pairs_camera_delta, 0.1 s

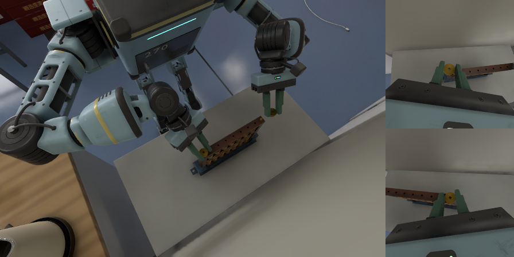R 33 70 591, 51 69 52, -66 70 -28, 25. L 244 -53 607, 17 89 43, -97 22 -7, 25. Base. Camera 1595, -1 -39 -92

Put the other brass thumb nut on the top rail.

R: position x=+0 y=+0 z=+0 grip=-25 | L: position x=-20 y=-12 z=+16 rotation rx=+0.4 ry=-0.7 rz=-0.6 grip=-25 | base forward=+0 left=+0 turn_left=+0.0
